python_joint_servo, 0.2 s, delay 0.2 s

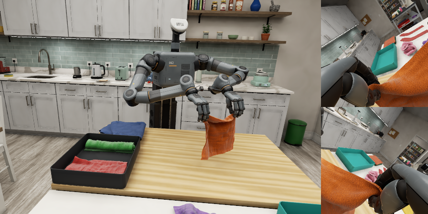R joints 28 39 -42 119 6 -78 63, 597 -111 1053, 25 5 -97, 97 -6 25, 0, tips 17 42 121, 25 58 124, 6 56 123, -13 54 121. L joints 58 57 -74 118 18 -69 86, 610 82 1057, 27 0 -96, -96 4 -27, 1, tips 17 -41 122, 25 -59 124, 6 -59 125, -13 -54 121. Torso joints 748. Base. Camera 1382 -715 1388, -87 40 -28, 41 91 3
right.servo_j([0.492, 0.684, -0.727, 2.069, 0.110, -1.368, 1.105])
right.gripper.move(0.000)
right.move_thumb(0.017, 0.042, 0.121)
right.move_index(0.025, 0.058, 0.124)
right.move_middle(0.006, 0.056, 0.123)
right.move_ring(-0.013, 0.054, 0.121)
left.servo_j([1.016, 1.001, -1.286, 2.061, 0.313, -1.200, 1.496])
left.gripper.move(0.001)
left.move_thumb(0.017, -0.041, 0.122)
left.move_index(0.025, -0.059, 0.124)
left.move_middle(0.006, -0.059, 0.125)
left.move_ring(-0.013, -0.054, 0.121)
torso.move(0.748)
base.move(0.000, 0.000, 0.000)

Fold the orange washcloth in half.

right.move_thumb(0.019, 0.051, 0.118)
right.move_index(0.024, 0.050, 0.121)
right.move_middle(0.006, 0.055, 0.122)
left.servo_j([0.747, 0.833, -0.989, 2.033, 0.210, -1.294, 1.255])
left.gripper.move(0.000)
left.move_thumb(0.019, -0.053, 0.118)
left.move_index(0.024, -0.050, 0.121)
left.move_middle(0.006, -0.054, 0.123)
